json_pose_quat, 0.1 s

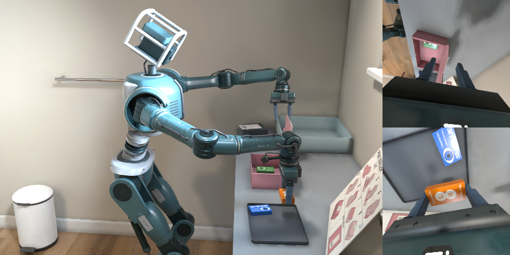R 582 -339 892, 0 0 -100, -6 100 0, 83. L 610 179 1031, 2 -37 -93, 100 5 1, 50. Base. Camera 389 -1756 1599, -10 95 -31, 99 11 0
{"right": {"position": [0.582, -0.339, 0.892], "rotation": [0.001, -0.029, 1.000, 0.002], "gripper": 0.083}, "left": {"position": [0.610, 0.179, 1.031], "rotation": [0.140, 0.678, 0.710, -0.129], "gripper": 0.050}, "base": [0.000, 0.000, 0.000]}

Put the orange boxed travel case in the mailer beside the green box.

{"right": {"position": [0.567, -0.327, 0.908], "rotation": [0.003, -0.123, 0.992, 0.001], "gripper": 0.081}}
